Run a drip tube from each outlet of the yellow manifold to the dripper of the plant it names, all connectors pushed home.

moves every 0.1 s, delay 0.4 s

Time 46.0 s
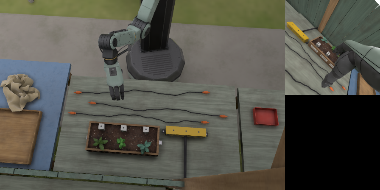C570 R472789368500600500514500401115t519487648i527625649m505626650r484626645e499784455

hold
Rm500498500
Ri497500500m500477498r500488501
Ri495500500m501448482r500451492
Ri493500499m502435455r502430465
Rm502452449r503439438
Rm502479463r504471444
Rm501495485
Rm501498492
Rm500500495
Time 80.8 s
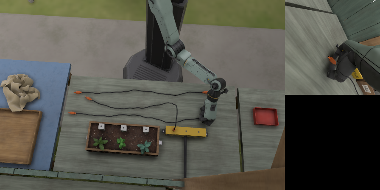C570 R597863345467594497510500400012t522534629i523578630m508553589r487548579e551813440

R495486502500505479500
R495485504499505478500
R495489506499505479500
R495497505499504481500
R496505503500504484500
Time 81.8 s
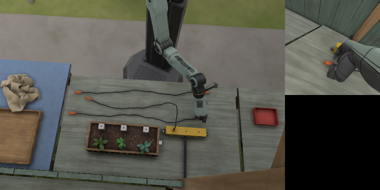C570 R596854346529596495492497400012t522534629i523578630m508553589r487548579e533822452

hold
hold
R501505496500493500500
R503508492500486500500
R503509490500484500500
R502509491500485500500
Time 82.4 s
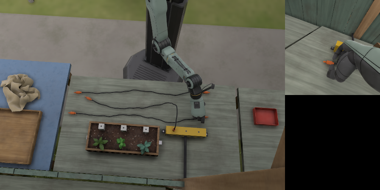C570 R596856346534594494491497400012t522534629i523578630m508553589r487548579e532822452

R501510495499491500500
R500511499t500502500i500499500
R500511501t500505500i500495500
R500508500
R500505500i500495500
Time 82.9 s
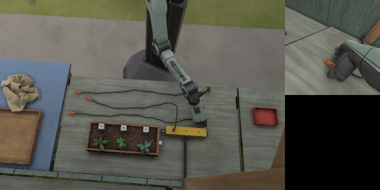C570 R598861342534594503516497401012t522534629i523578630m508553589r487548579e532821447

Ri501495500
Ri501495500
Rt500501500i501495500
Ri500498499
Rt501507497i501493496m500500497r500501497
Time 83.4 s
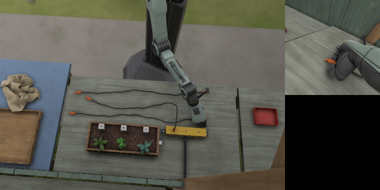C570 R598864343534594502516497401005t523539628i524572631m508553589r487548579e532821448

R500503500t501513494i502488493m500500496r500500496
Rt501514493i502487492
Rt501515494i503486493m500500496r500500497
Rm500500496r500500497
R500500500m500500496r500500497
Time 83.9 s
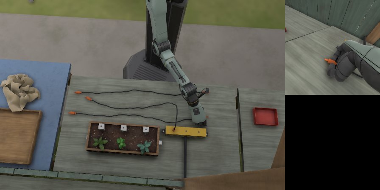C570 R598864342534594502515497401002t523540627i524569630m508553587r487549577e532821448

R500493500499499504500m500500496r500500497
R499484499496498508500m500500496r500501497
R499478498493496512500t503513494i499488493r500501497
R499476499492495516500t503512495m500500497r500501497
R497474497490494520500t503513494m500501497
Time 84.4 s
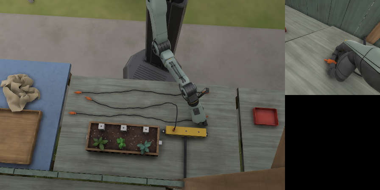C570 R597863343532595502516497401001t522541628i528568630m508553581r487548572e532821447

R494472495489493523500t503515493i502486492r499501498
R492473494488493524500r499502499
R490473492488493524500
R488475491488493524500
R486477489488493524500
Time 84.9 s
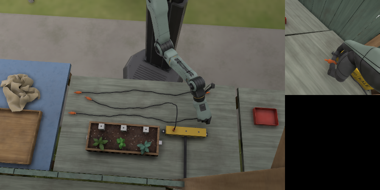C570 R594850340501599487529487405001t522541628i526568630m508554576r487550568e537819446

R484480488488493524500
R483482487487493524500t504511495i495490494r500500499
R482484486487493524500i496489494
R481487485488493524500t505514493i497488493
R480491484488493523500t504512494i501490494
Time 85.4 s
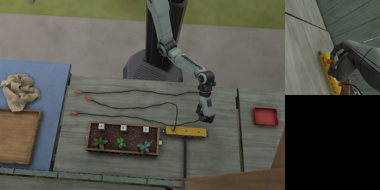C570 R585836334461584462548484414001t521541628i531567630m508554576r486552568e541818445

R480495484488493522500t503514493i501488493
R482498486489494520500t502515493i503487493
R485500487491495517500
R487503488493496512500t501513494i502488494
R488505489495498508500t501511495i500489494
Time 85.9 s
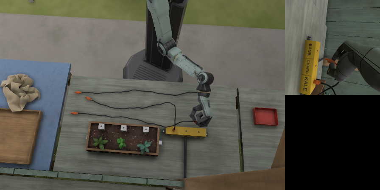C570 R574828324438550440565490425002t525540628i524568630m508554576r486552567e539820448

R493504494498499504500t501507497i499493496m500500499r500501500
R498501498t501506498i501494497
hold
hold
hold
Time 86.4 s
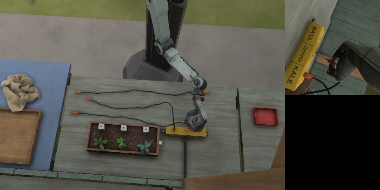C570 R567829318433529431571496429002t525541628i524569631m508554576r486552567e536821449

hold
hold
R499507499502500503500
R497514498503500505500
R497518498504500506500
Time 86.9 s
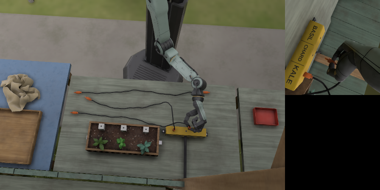C570 R567829318433529431571496430002t525540628i524569631m508554575r486552567e536821449

R498519499505500505500
R499516499503500503500
R499512500
R500508500t499506497i501493496m500500501r500499501
R500506500
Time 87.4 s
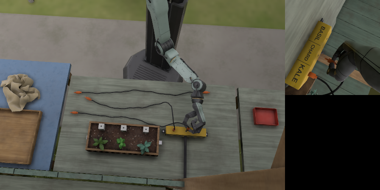C570 R566836317431528433571506430002t525540628i524569631m508554575r486552567e537820448

R500505500
R500505500
R500504500
R499503500
hold
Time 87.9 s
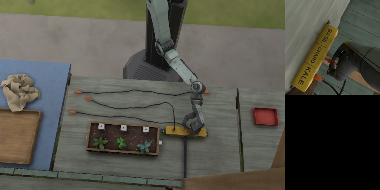C570 R566841317431527433571507430002t524540628i524569631m508554576r486552568e537820448

hold
R500501501
Ri501493496
Rt501508497i502491495
Rt501510496i502490494
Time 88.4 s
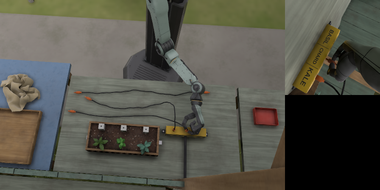C570 R566842317431528433571507430002t524540628i524569631m508554576r486552568e537820448

Rt501514494i503486492
R499503501t502521489i504479487m500500501
R499505502t503525486i506476483
Rt503525485i505474482
Rm500500499
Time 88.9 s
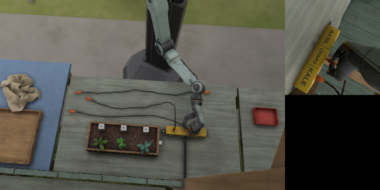C570 R566842317431528433571507430001t524541628i525569630m508554576r486552568e537820448

hold
hold
R498507501
R497511501
R497513502501500501500
R497513502
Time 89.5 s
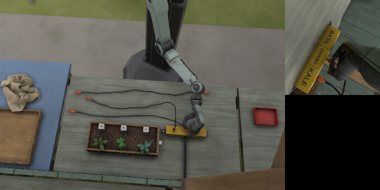C570 R566842317431527433571506430000t523542628i524569631m508554576r486552568e537820448

R496515502
R495518502
R495520502
R496518502
R496519502
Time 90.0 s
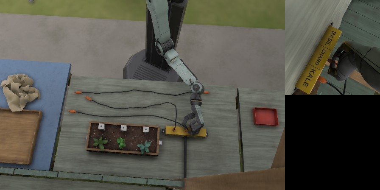C570 R566844317431527433571506430000t522542628i524569631m508554576r486552568e537820448

hold
hold
hold
R498508500t503513493i503485492
R500501500t501500500i500499500
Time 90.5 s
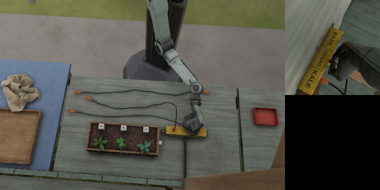C570 R566846318431527433571505430000t520542627i524569631m508554576r486552568e537820448

R500500500t500499500i500501500
hold
Rt500500499i500501500
R499500499t500499500
Rt500495500i500504500m500500501r500500501
Rt501492501i499508499m500499506r500498505
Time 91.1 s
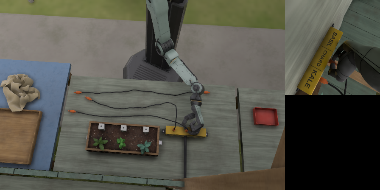C570 R566846318431528433571507430003t521540628i524571631m508554576r486552568e537820448

Ri499508499m500498509r500499506
Rt501498501i499504500m500498509r500499506
R501499502i499500500m500500507r500499506
R507498508501501497500i500499500m500501505r500499505
R514498515502502493500i500499500r500499504
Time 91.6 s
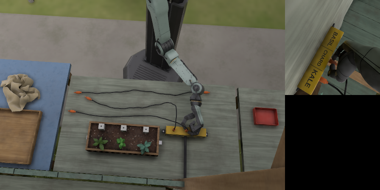C570 R566846317431527433571508430011t521535628i524577631m508553579r486550571e537820448

R517496519504505489500
R518496522505507485500m500500501
R519495526506508481500
R519496530508509478500
R518495532509510477500
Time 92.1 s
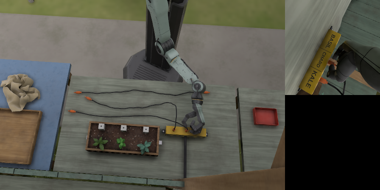C570 R570845322431534436569504428013t522534629i523579631m508553589r486549579e538821450

R518496534509510476500
R517497535508510476500
R515497535508511476500
R513497535509511476500
R513499536509510477500
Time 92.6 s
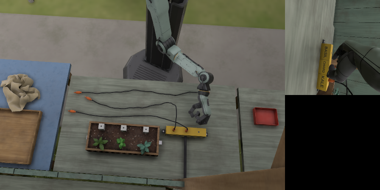C570 R581844339442567453556490418012t522534629i523578631m508553589r486549579e539821454

R512500536509510477500
R512501537509510476500
R512502537509510476500
R511504537509510476500
R510507536509510477500
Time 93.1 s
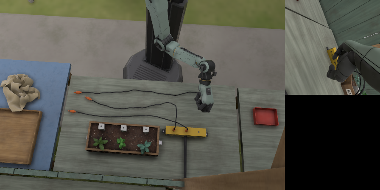C570 R590844359472592474533483407012t522534629i523578631m508553589r486549579e535823460

R510510534508509478500
R508514528507508481500
R506517521506507484500
R505519512504505488500
R503519504503502493500
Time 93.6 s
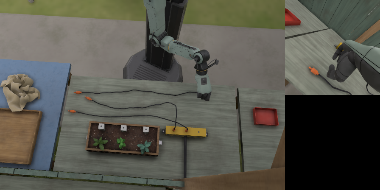C570 R598847380512599491508490401012t522534629i523578631m508553589r486549579e524826471

R501512500502501497500
R499504500
hold
hold
R500500500
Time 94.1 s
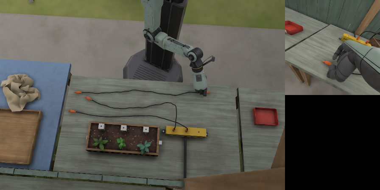C570 R602856388534594497497497400012t522534629i523578631m508553589r486549579e518826477

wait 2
R505507494499499499500
R508514489
R506516491
R502514497t500501500i500498500
R500511500t501505500i501495500
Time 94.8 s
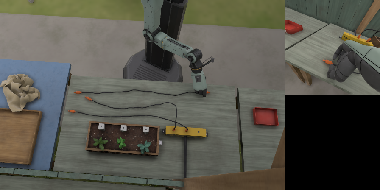C570 R602856388534594497497497400012t522534629i523578631m508553589r486549579e518826477

R499508501i501495500
R500504500t500504500i500495500
Ri500495500
Ri500495500
Rt500501500i501495500
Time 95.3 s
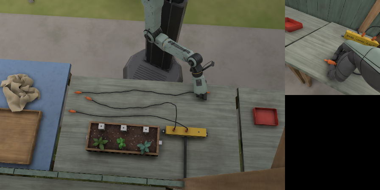C570 R604864385535594496498497400008t522537629i524575631m508553589r486549579e519826476

Rt500503498i501495497m500500499r500500499
Rt501509495i502491494m500500496r500500496
Rt502514493i503487491
Rt501513494m500500496r500500496
Rt501515494i502486493m500500496r500500497
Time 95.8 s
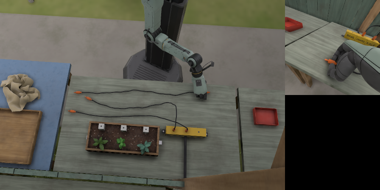C570 R604864385535594496498497400004t523539628i524570631m508553589r486549579e519826476

Rm500500496r500501497
R499499500500500501500m500500496r500501497
R499491498499499503500m500500496r500501497
R500481496497497506500t502512495i503488494m500500496r500501497
R500474492496496510500t502508497i502491496m500500497r500501497
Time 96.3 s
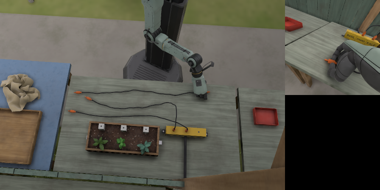C570 R604864385535594496498497400001t523540627i525568630m508553583r486549574e519826476

R499473488494495514500t502505498i501494497m500501497r500501497
R499472481492493519500t501506498i499493497r500501498
R499472476492492522500t501506498i500494497
R498473471491492523500t501508497i501492496
R497476468491492523500t501507498i501494497
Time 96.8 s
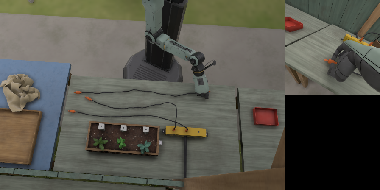C570 R603856382524597493503492400002t522540628i526568631m508553577r486551569e524826472

R496479466490492523500t501507497i501493496
R496482465490491523500t501509496i501492495
R496484465490491523500t501511495i502490494
R495485464490492522500t501512495i502489494
R495487464490492523500t502514494i503488493
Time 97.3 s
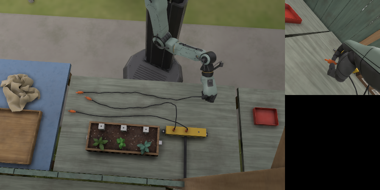C570 R600842367485596477524481405003t523540628i524569631m508554576r486551567e538823459

R494488464490491523500t502515493i503486492
R493490464490491522500
R492492463490491522500t502515493i501484492
R491494464490491522500
R490497467491492521500
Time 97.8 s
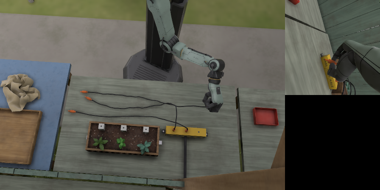C570 R596832346452576456547481414002t523540628i526568630m508554576r486551567e547818450

R490499471492493518500
R490502475493493514500
R488504480495495510500
R488505485497497506500
R493503491t503514493i503487492
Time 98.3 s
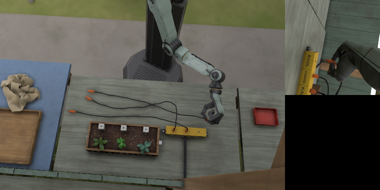C570 R591827326435543437566491425001t523540628i524568631m508554576r486551567e548816444

Rt502510496i502490495m500501499r500501499
Rt502507497i501493496
hold
hold
Rr500499501
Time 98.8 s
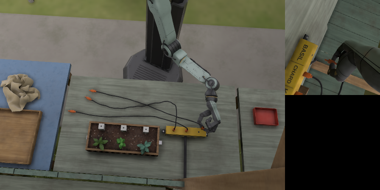C570 R586828317434529431571496430002t523540628i526568631m508554576r486552567e546816442

R500500500500500501500
hold
hold
R499508499502500501500
R497516498504500502500
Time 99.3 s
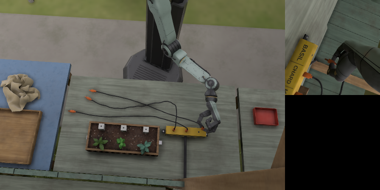C570 R586828317434529431571495430003t524540628i525569631m508555575r486552567e546816443

R497520497505500503500
R499520498505500503500
R500517499
R500512500
R499508500
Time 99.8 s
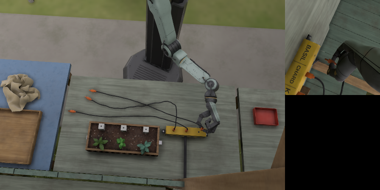C570 R585833316433530432571500430003t524540628i525569631m508555575r486551567e547815441

R499506501
R500505500
R501504500
R500504500
R500504501
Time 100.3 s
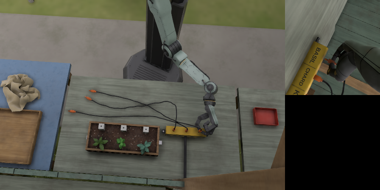C570 R585840316432531433571504430003t524540628i525569631m508555575r486551567e547815441

hold
Rt500508497i501491495m500499501
Rt500509496i502490494
Rt501511495i503488493
R499501500t501513495i503487493
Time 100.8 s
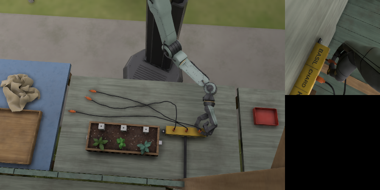C570 R585842316432531433571504430003t524540628i525569631m508555575r486551567e547815441

Rt501514494i502485492
Rt502515493i502484490
hold
Rt502515493
Rt502518491i504481489
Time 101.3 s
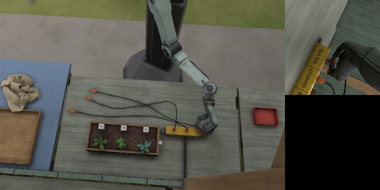C570 R585842316432531433571504430001t524541628i526569631m508554576r486551567e547815441

R499503501t503525486i506476483
R498505501t503526485i506475482
R498505501i506474482
hold
hold
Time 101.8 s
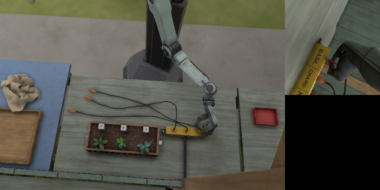C570 R585842316432531433571504430001t523541628i524568631m508554576r486551567e547815441

R498507501
R497511502
R497512502
R496513502
R495516502
R495518502
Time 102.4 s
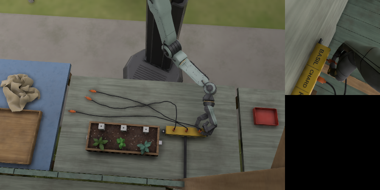C570 R585844316432531433571503430000t523542628i524569631m508554576r486551567e547815441

R495520502
R496519502
hold
hold
hold
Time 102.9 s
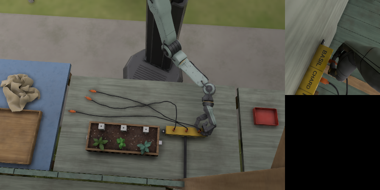C570 R585846316433531433571502430000t521542628i524569631m508554576r486551567e547815441

R498509501t503513493i503485492
R499502500t501500500i500499500
R499500500t500499500i500499500
Ri500501500
Rt500500499
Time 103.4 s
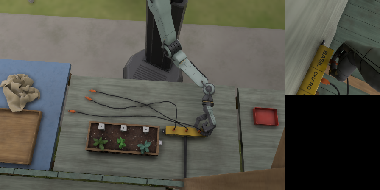C570 R585846316433532433571502430000t520542628i524569631m508554576r486551567e547815441

Ri500500499
Rt500496500i500504499m500500501r500500501
Rt501492501i499508499m500499506r500498505
R500500500t502492501i499509499m500500507r501497508
Rt502497501i499504500m500500507r501497508
